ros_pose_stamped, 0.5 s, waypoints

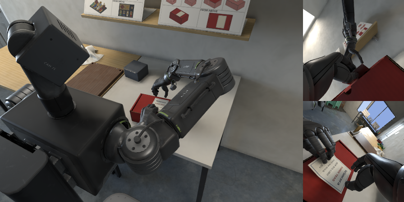R 536 -23 123, 5 0 -100, -10 99 0, 36, tips 12 15 104, 17 63 105, 3 63 105, -11 64 102, -23 66 91. L 453 -35 96, 87 10 -49, -48 -4 -87, 0, tips 13 -36 103, 18 -45 105, 3 -45 104, -10 -45 101, -23 -42 92. Base. Camera -147 -388 817, 62 38 -69, 46 -88 -8
right_pose: {position: {x: 0.5364, y: -0.0228, z: 0.1232}, orientation: {x: -0.052, y: 0.998, z: -0.001, w: 0.027}}
right_gripper: {position: 0.0355}
right_thumb: {thumb_x: 0.0122, thumb_y: 0.0151, thumb_z: 0.1044}
right_index: {index_x: 0.0173, index_y: 0.0632, index_z: 0.1050}
right_middle: {middle_x: 0.0034, middle_y: 0.0633, middle_z: 0.1051}
right_ring: {ring_x: -0.0107, ring_y: 0.0641, ring_z: 0.1025}
right_little: {little_x: -0.0231, little_y: 0.0657, little_z: 0.0914}
left_pose: {position: {x: 0.4530, y: -0.0352, z: 0.0956}, orientation: {x: -0.640, y: 0.578, z: -0.334, w: 0.381}}
left_gripper: {position: 0.0000}
left_thumb: {thumb_x: 0.0130, thumb_y: -0.0356, thumb_z: 0.1035}
left_index: {index_x: 0.0176, index_y: -0.0445, index_z: 0.1048}
left_middle: {middle_x: 0.0032, middle_y: -0.0450, middle_z: 0.1045}
left_ring: {ring_x: -0.0098, ring_y: -0.0447, ring_z: 0.1014}
left_little: {little_x: -0.0227, little_y: -0.0421, little_z: 0.0920}
base: {forward: 0.0000, left: 0.0000, turn_left: 0.000}

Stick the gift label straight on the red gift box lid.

right_pose: {position: {x: 0.5383, y: -0.0229, z: 0.0865}, orientation: {x: -0.052, y: 0.998, z: -0.001, w: 0.027}}
right_gripper: {position: 0.0357}
right_thumb: {thumb_x: 0.0121, thumb_y: 0.0155, thumb_z: 0.1044}
right_ring: {ring_x: -0.0103, ring_y: 0.0634, ring_z: 0.1025}
left_pose: {position: {x: 0.4540, y: -0.0355, z: 0.0982}, orientation: {x: -0.640, y: 0.578, z: -0.334, w: 0.381}}
left_thumb: {thumb_x: 0.0130, thumb_y: -0.0361, thumb_z: 0.1035}
left_index: {index_x: 0.0176, index_y: -0.0440, index_z: 0.1047}
left_middle: {middle_x: 0.0032, middle_y: -0.0449, middle_z: 0.1044}
left_ring: {ring_x: -0.0098, ring_y: -0.0445, ring_z: 0.1013}
left_little: {little_x: -0.0228, little_y: -0.0420, little_z: 0.0920}
